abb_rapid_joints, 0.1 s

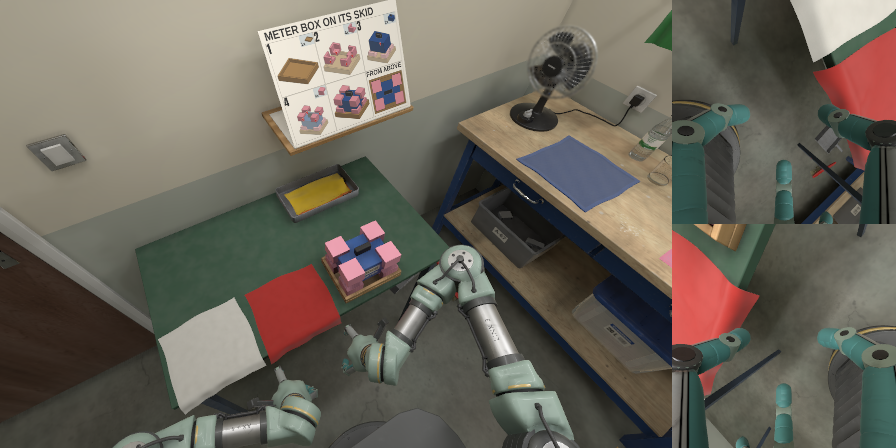R joints 89 28 -111 137 81 -104 -33, 415 -102 42, 44 0 -90, -90 -1 -44, 75, tips 0 -45 147, 39 22 147, -40 23 147. L joints 86 30 -108 137 83 -109 -32, 412 110 41, 44 1 -90, 90 1 44, 75, tips 0 46 147, 39 -23 146, -39 -23 146. Torso joints 323. Base. Camera 223 69 993, 51 -29 -81, -50 -87 0
T_ROB_R: MoveAbsJ [89.3,27.8,-111.5,136.8,81.2,-104.2,-32.8], vmax, fine, tool0;
T_ROB_R: g_MoveTo 74.8;
T_ROB_R: Set_thumb [0.0,-45.4,146.7];
T_ROB_R: Set_index [39.4,22.5,146.7];
T_ROB_R: Set_middle [-39.5,22.6,146.9];
T_ROB_L: MoveAbsJ [86.0,29.8,-107.7,137.5,83.4,-108.6,-32.1], vmax, fine, tool0;
T_ROB_L: g_MoveTo 75.2;
T_ROB_L: Set_thumb [0.0,45.7,146.6];
T_ROB_L: Set_index [39.5,-22.9,146.2];
T_ROB_L: Set_middle [-39.3,-22.7,146.2];
Set_torso [323.1];
Set_base [0.0,0.0,0.0];

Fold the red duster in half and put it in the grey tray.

T_ROB_R: MoveAbsJ [84.6,26.0,-114.9,135.5,70.0,-110.6,-26.4], vmax, fine, tool0;
T_ROB_R: g_MoveTo 75.2;
T_ROB_R: Set_thumb [0.0,-45.6,146.7];
T_ROB_R: Set_index [39.6,22.7,146.7];
T_ROB_R: Set_middle [-39.8,22.8,146.9];
T_ROB_L: MoveAbsJ [81.1,28.3,-110.9,136.2,71.2,-113.7,-28.0], vmax, fine, tool0;
T_ROB_L: g_MoveTo 75.5;
T_ROB_L: Set_thumb [0.0,45.9,146.6];
T_ROB_L: Set_index [39.7,-23.2,146.2];
T_ROB_L: Set_middle [-39.5,-22.9,146.3];
Set_base [-0.1,-0.1,0.0];
